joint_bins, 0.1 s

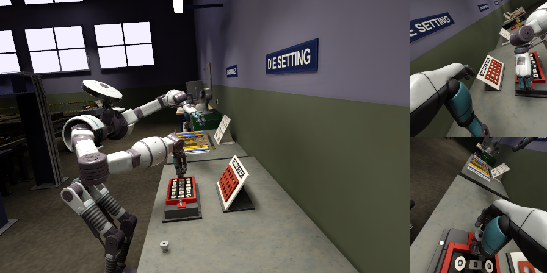R joints 104 54 -80 115 102 -60 -34, 610 -97 955, 0 1 -100, 3 100 1, 44, tips 25 27 153, 34 91 154, 9 91 154. L joints 145 64 -101 123 89 -50 25, 656 149 1187, 15 -13 -98, -75 63 -19, 119, tips 21 37 138, 30 -152 138, 5 -152 139. Torso joints 430. Base. Camera 1044 -1515 1497, -18 96 -22, 98 17 -8

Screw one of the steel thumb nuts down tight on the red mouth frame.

128 128 128 128 128 128 128 99 128 128 128 128 128 128 128 128 128 128 128 128 128 128 128 128 255 128 128 128 128 128 128 128 128 128 128 128 128 128
